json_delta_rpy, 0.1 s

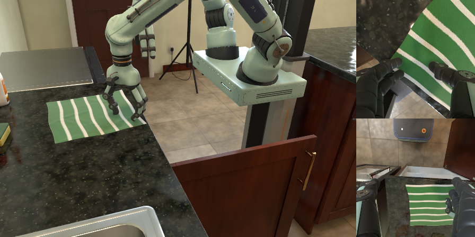R 529 54 1105, 0 0 -100, 0 100 0, 152, tips 0 -92 177, 15 90 178, -15 90 178. L 647 261 944, 0 0 -100, 77 -63 0, 56, tips 0 40 177, 15 -38 178, -15 -38 178. Camera 807 1213 1466, -30 -81 -50, -94 34 2

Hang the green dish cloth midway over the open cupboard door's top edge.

{"left": {"position": {"x": -0.1, "y": -0.1, "z": -2.5}}}
